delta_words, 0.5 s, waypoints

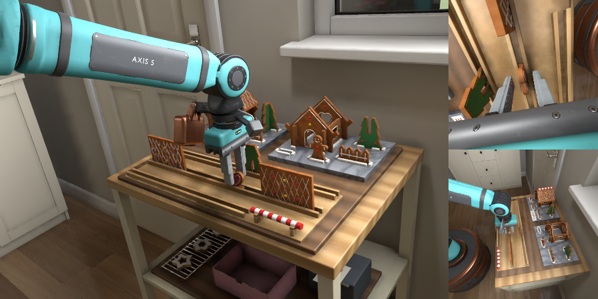R -31 426 773, 0 100 0, -64 0 -77, 32. Camera 482, -5 42 90, 99 13 0

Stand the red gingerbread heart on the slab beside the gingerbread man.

R right 0 tipaway 0 close 29
